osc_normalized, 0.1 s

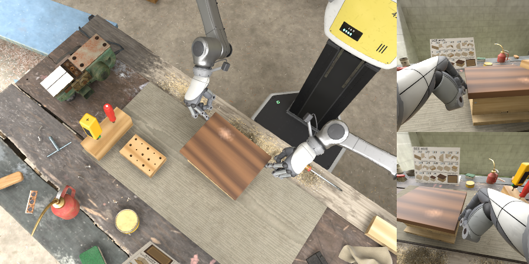R 542 -283 959, 7 54 -84, 99 -16 -1, 0, tips 23 48 86, 18 54 135, 7 47 81, -11 43 71. L 556 -13 951, 34 -54 -77, -94 -17 -29, 0, tips 22 -48 87, 18 -54 135, 6 -47 81, -11 -43 72. Base. Camera 997 4 2055, -33 -23 -92, -61 79 2

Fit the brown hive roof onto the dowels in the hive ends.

[0.000, 0.000, 0.000, 0.000, 0.000, 0.000, 1.00, 0.000, 0.000, 0.000, 0.000, 0.000, 0.000, 0.000, 0.000, 0.000, 0.000, 0.000, 0.000, 0.000, 0.000, 0.000, 0.000, 0.000, 0.000, 1.00, 0.000, 0.000, 0.000, 0.002, 0.007, -0.003, 0.000, 0.000, 0.000, 0.000, 0.000, 0.000, 0.000, 0.000, 0.000]
